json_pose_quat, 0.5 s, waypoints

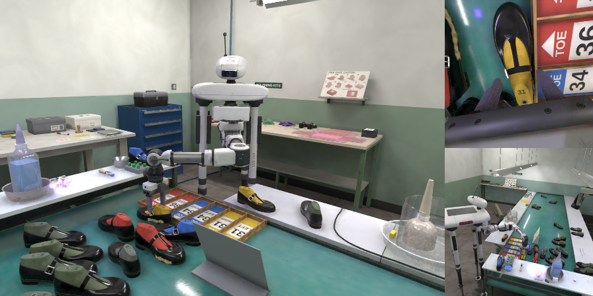R 614 -367 772, 0 -1 -100, -80 60 -1, 65. Base. Camera 1774 -180 1326, -97 8 -24, 8 100 2
{"arm": {"position": [0.614, -0.367, 0.772], "rotation": [0.003, 0.446, -0.895, 0.005], "gripper": 0.065}, "base": [0.000, 0.000, 0.000]}

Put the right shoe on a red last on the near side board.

{"arm": {"position": [0.677, -0.459, 0.817], "rotation": [-0.001, 0.401, -0.916, 0.001], "gripper": 0.088}}
